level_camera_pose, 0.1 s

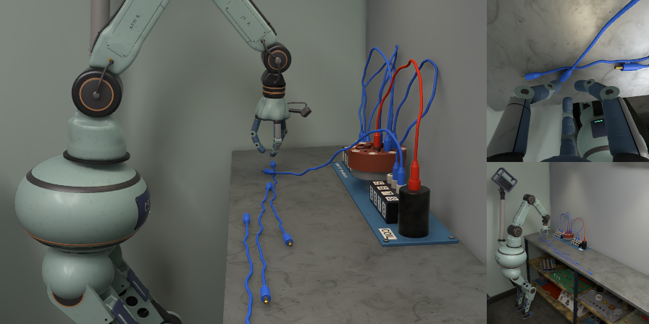R 57 354 1483, -9 99 10, -69 1 -72, 25, tips 0 -21 147, 18 10 147, -18 10 146. Base. Camera 432, -1 25 97, 100 5 0
R514589621491599510431501428025t500500500i500500500m500500500 B500500500

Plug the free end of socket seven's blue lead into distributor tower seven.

R513592622494600507428501431034t500495500i504502500m497503500
